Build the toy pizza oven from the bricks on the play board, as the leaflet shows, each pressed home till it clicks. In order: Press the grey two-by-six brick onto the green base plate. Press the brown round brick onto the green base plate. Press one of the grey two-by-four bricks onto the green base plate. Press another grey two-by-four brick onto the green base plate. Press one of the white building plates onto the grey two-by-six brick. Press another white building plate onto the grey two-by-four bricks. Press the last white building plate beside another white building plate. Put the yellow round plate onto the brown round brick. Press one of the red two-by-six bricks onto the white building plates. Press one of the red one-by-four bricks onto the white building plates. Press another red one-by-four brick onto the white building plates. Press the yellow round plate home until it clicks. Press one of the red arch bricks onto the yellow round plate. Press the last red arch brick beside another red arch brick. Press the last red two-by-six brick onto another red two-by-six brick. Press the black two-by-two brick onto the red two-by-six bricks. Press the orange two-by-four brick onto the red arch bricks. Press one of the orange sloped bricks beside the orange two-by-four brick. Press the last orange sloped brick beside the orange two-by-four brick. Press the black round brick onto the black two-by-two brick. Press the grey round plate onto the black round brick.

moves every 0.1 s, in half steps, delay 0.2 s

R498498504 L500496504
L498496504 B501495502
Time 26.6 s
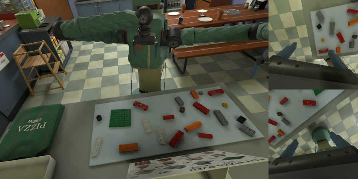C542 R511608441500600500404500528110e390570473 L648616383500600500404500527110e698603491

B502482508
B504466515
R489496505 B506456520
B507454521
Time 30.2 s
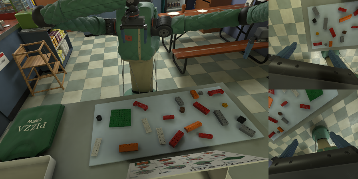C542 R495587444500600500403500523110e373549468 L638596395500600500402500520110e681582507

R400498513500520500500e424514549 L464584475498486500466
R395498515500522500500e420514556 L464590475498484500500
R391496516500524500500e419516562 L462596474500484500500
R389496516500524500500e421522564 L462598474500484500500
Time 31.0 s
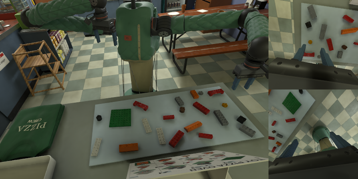C542 R454587448500600500414500551110e341555492 L623634384501600500400501498050e679583499

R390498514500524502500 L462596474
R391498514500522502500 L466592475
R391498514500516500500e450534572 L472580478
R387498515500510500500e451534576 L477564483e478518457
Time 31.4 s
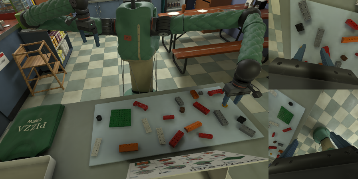C542 R431587451500600500423500564110e326560510 L615654378501600501400501492050e674580490

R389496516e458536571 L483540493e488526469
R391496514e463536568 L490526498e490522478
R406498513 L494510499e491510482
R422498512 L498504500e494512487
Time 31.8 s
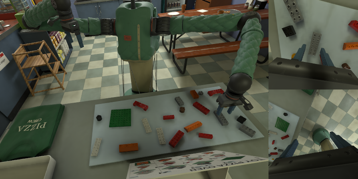C542 R408587453501600500428501569110e315568527 L611667375500600501400501492050e671583483

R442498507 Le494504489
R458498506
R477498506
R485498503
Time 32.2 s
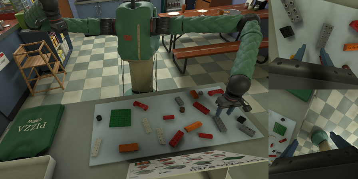C542 R393587455501600500428501569110e309573539 L611669374500600500400500492050e671586483

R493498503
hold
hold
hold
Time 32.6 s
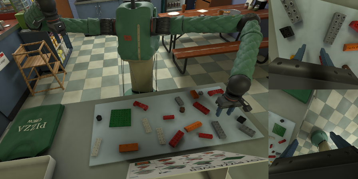C542 R391587455500600500428500569110e308574541 L611669374500600500400500492050e671586483

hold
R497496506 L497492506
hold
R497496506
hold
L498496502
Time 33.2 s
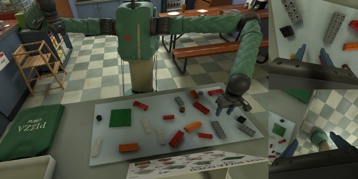C542 R391586455500600500428500569110e308574541 L611668374500600500400500492050e671586483

hold
L493494493
L484494477500502500500e480506466
L474494454500504500500e468514445
L467498437500506500500e455514428
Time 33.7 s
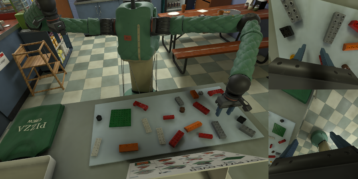C542 R391586455500600500428500569110e308574541 L610668374500600500400500492050e671585482

L464498432498506500500e447498425
L467500439
L474500454
L483502472
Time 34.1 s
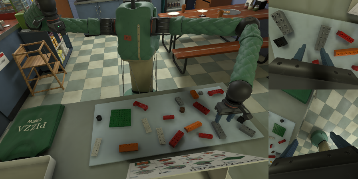C542 R391587455500600500428500569110e308574541 L604668362500600500400500495050e664587471

L490502486
L497500495
L498500500
hold
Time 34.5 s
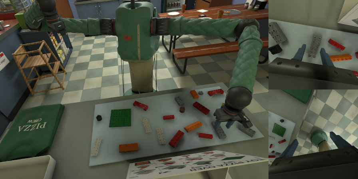C542 R391586455500600500428500569110e308574541 L601669354500600500400500496050e659587465

hold
hold
L497498507500502500500
L494500511
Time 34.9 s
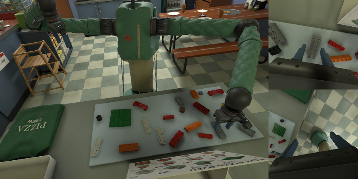C542 R391586455500600500428500569110e308574541 L600670354500600500400500496050e658587464

L494506511502502500500
L495512507
L497518504
L497522504
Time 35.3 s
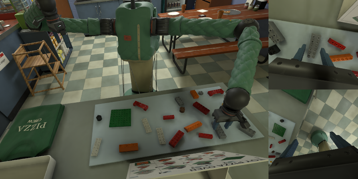C542 R391586456500600500428500569110e308574541 L599671355500600500400500497050e658587464

L500516502
L500508502
hold
hold
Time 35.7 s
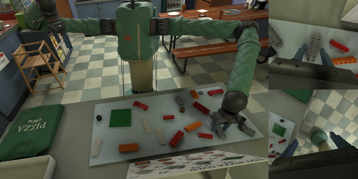C542 R391586455500600500428500569110e308574541 L599676355500600501400500497050e658589464

L497496504500500500460
L498496502500500500460
L500496502500500500460
L500496502500500500490
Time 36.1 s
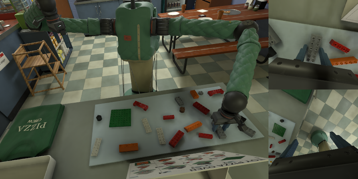C542 R391586455500600500428500569110e308574541 L599676355500600501400500497032e658589464

L499496504498500500490
L498496502498500500490
L500496502
hold
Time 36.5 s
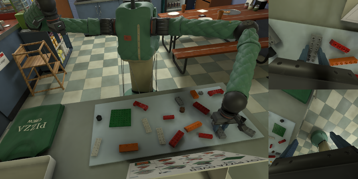C542 R391586455500600500428500569110e308574541 L599676355500600500400500497030e658589464

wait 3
L495476503500502500500e488488488
L487456506500508500500
L462446509500518500500
L436454514500526500500
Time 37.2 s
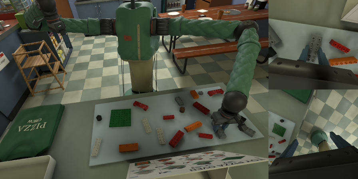C542 R391586455500600500428500569110e308574541 L599675355500600500400500497030e658588464

L410460515500534500500e462478462
L397472517500536500500
L393482518500538500500
L392488520500538500500e452492452
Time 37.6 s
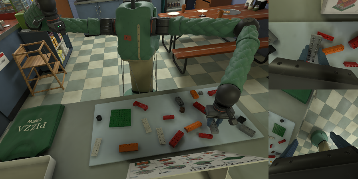C542 R391586456500600500428500569110e308574542 L587666357500600500401500515030e655584462

L388490521500538500500e443488446
L390492522500538500500e443490448
L392496520500536500500e439494448
L390498520500538502500e435494447
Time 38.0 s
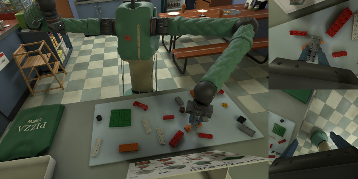C542 R391586455500600500428500569110e308574541 L564663361500600500409500541030e647581454

L390498520500538502500e431494446
L392500520500538500500e427498445
L390502520500538500500e425500447
L392504520500538500500e422502449
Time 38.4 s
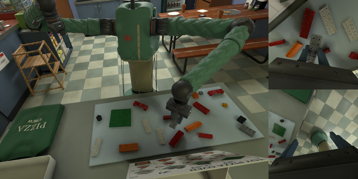C542 R390586455500600500428500569110e308574541 L542664365500600500423500564030e636579445

L393500518500538500500e420504450
L392502520500538502500e418504452
L394506521500536502500e413508453
L392506520500538500500e411512454
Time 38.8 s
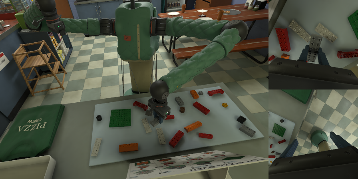C542 R390586455500600500428500569110e308574542 L519664368501600500444500583030e622578435

L393506518500538500500e407516456
L395508519500538502500e406514460
L397512519500538502500e407516464
L401512520500536500500e405522466
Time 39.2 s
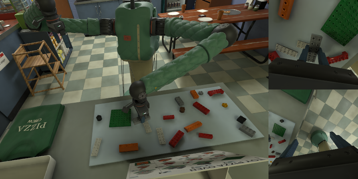C542 R390586456500600500428500569110e308574542 L496666372501600500469500595030e605578427

L413512516500530500500e416524472
L432512514500524502500e431520479
L458510508500514502500
L474506507
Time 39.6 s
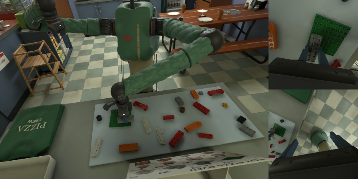C542 R390586455500600500428500569110e308574541 L475669376501600501494499600030e588580421

L489504504
L495502503
hold
hold
